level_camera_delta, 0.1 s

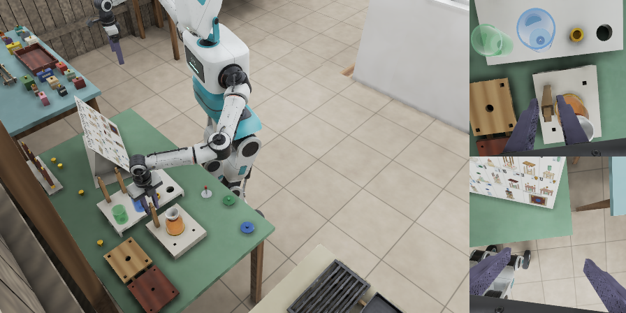R -609 967 1664, 0 100 0, -46 0 89, 128. L -372 1233 919, 0 100 0, 73 0 68, 32. Base. Camera 2112, -2 72 70, 100 3 0

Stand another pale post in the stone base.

R500500500 L492457515500500500500 B500500500
